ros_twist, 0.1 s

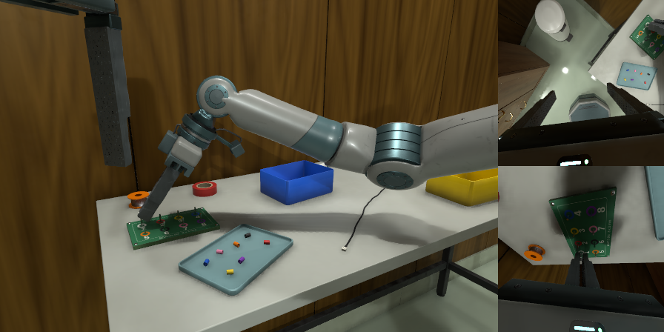R 871 -288 36, 51 26 -82, -45 89 0, 6. L 713 17 219, 0 0 -100, 0 -100 0, 128. Camera 504 182 287, 31 -91 -28, -95 -31 -2

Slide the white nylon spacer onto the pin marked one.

right_twist: {linear: {x: 0.002, y: -0.001, z: -0.006}, angular: {x: 0.00, y: 0.00, z: 0.00}}
right_gripper: {position: 0.005}
left_twist: {linear: {x: 0.000, y: 0.000, z: 0.000}, angular: {x: 0.00, y: 0.00, z: 0.00}}
left_gripper: {position: 0.128}
